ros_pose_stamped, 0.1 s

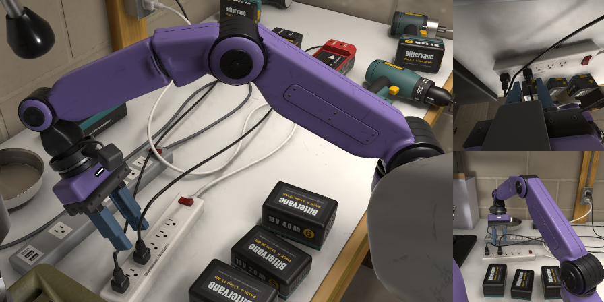R 442 276 85, -52 -7 -85, 12 -99 0, 33. Camera 43 629 649, 43 -66 -62, -84 -55 0
pose: {position: {x: 0.4419, y: 0.2759, z: 0.0849}, orientation: {x: 0.960, y: 0.060, z: -0.272, w: 0.018}}
gripper: {position: 0.0330}

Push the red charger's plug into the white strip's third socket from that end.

pose: {position: {x: 0.4551, y: 0.2770, z: 0.1296}, orientation: {x: 0.977, y: 0.061, z: -0.206, w: 0.014}}
